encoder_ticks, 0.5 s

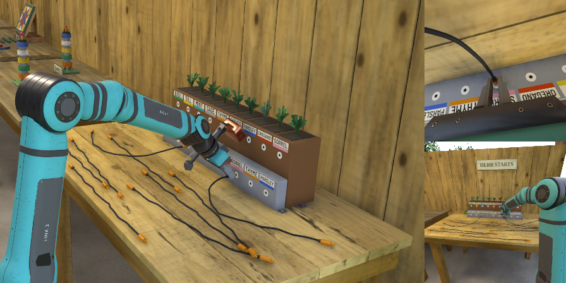R joints -27 6 109 -28 30 41, 761 299 871, 65 7 -76, -10 99 0, 12. Base. Camera -50 -1141 1547, 43 84 -32, 90 -44 5
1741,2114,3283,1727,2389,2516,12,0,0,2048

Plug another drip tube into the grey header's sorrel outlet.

1746,2130,3275,1686,2360,2549,0,0,0,2048
